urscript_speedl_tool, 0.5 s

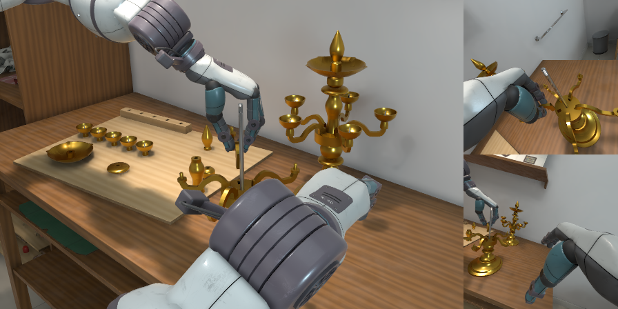R 96 387 565, 3 86 52, 65 -41 64, 119, tips 21 -14 152, 30 130 154, 6 130 155. L -2 417 952, 5 100 -4, -99 4 -14, 3, tips 21 -47 153, 33 -70 155, 9 -70 155. Base. Camera 664, -1 42 91, 100 3 0

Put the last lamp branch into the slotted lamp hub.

speedl(in_tool([0.000, 0.000, 0.000, 0.00, 0.00, 0.00]), a=5) # right
rq_move(0) # right
set_thumb([0.000, 0.000, 0.000]) # right
set_index([0.000, 0.000, 0.000]) # right
set_middle([0.000, 0.000, 0.000]) # right
speedl(in_tool([0.015, -0.001, 0.035, 0.00, -0.01, 0.02]), a=5) # left
rq_move(255) # left
set_thumb([0.000, 0.000, 0.000]) # left
set_index([0.000, 0.000, 0.000]) # left
set_middle([0.000, 0.000, 0.000]) # left
set_base([0.000, 0.000, 0.000])
